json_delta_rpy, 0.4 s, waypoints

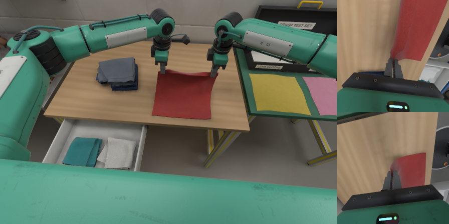R 665 -146 939, 0 1 -100, -100 0 0, 4. L 668 77 938, 0 1 -100, -100 0 0, 5. Base. Head 5 57. Camera 127 6 1437, 54 5 -84, 9 -100 0

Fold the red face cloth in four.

{"right": {"position": {"x": 50.7, "y": 1.0, "z": -24.9}, "rotation": {"roll": 0.0, "pitch": -0.3, "yaw": -0.1}, "grip": 0.00}, "left": {"position": {"x": 49.0, "y": -0.1, "z": -24.3}, "rotation": {"roll": 0.0, "pitch": -0.3, "yaw": -0.1}, "grip": 0.00}, "base": {"forward": -0.1, "left": 0.0, "turn_left": 0.0}}
